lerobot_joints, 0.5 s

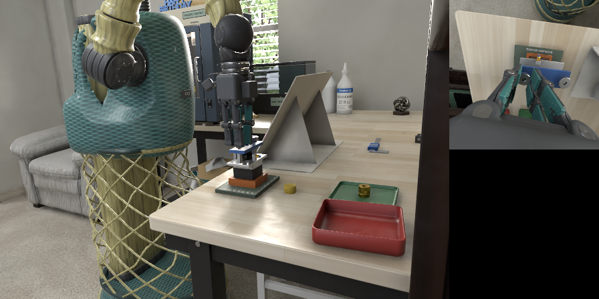R joints 154 -1 -13 129 -165 26 -12, 557 -318 896, 0 -1 -100, 22 98 -1, 20. Torso joints 545. Camera 901 -1020 1054, -47 85 -23, 88 47 -6
{"j1.pos": 153.7, "j2.pos": -1.2, "j3.pos": -13.3, "j4.pos": 129.1, "j5.pos": -165.3, "j6.pos": 26.0, "j7.pos": -12.0, "grip.pos": 18, "t1.pos": 544.6}

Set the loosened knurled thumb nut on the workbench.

{"j1.pos": 154.1, "j2.pos": -0.7, "j3.pos": -13.2, "j4.pos": 129.2, "j5.pos": -165.7, "j6.pos": 25.9, "j7.pos": -70.6, "grip.pos": 10, "t1.pos": 544.9}
